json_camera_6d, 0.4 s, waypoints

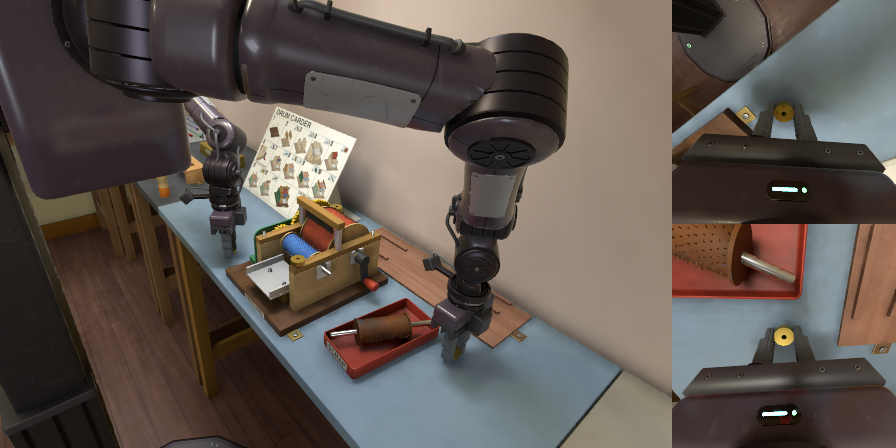R 217 232 747, -3 87 49, 79 -28 55, 25. L -264 62 1013, -4 87 49, 3 -49 87, 27. Base. Camera 1444, 4 -87 -49
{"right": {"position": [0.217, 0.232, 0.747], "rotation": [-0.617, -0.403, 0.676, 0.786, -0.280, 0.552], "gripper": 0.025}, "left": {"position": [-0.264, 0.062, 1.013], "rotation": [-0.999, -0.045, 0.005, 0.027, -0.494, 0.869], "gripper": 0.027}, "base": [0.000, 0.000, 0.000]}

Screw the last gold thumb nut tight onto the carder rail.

{"right": {"position": [0.213, 0.126, 0.701], "rotation": [-0.617, -0.403, 0.676, 0.786, -0.281, 0.550], "gripper": 0.017}, "left": {"position": [-0.249, -0.030, 0.947], "rotation": [-0.991, 0.037, -0.131, -0.133, -0.493, 0.860], "gripper": 0.017}, "base": [0.000, 0.000, 0.000]}
